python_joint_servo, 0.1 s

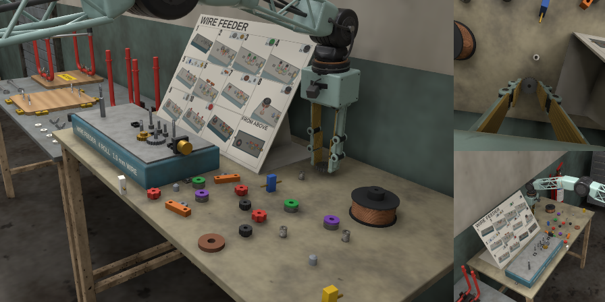R joints -1 76 32 0 68 0, 1156 20 858, 7 0 -100, -1 100 0, 44. Torso joints 157. Base. Camera 309 -644 1308, 57 73 -38, 79 -61 1
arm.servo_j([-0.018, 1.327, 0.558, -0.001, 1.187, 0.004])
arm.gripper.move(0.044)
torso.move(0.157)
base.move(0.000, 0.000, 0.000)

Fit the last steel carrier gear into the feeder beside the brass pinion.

arm.servo_j([-0.018, 1.269, 0.611, 0.000, 1.192, -0.013])
arm.gripper.move(0.035)
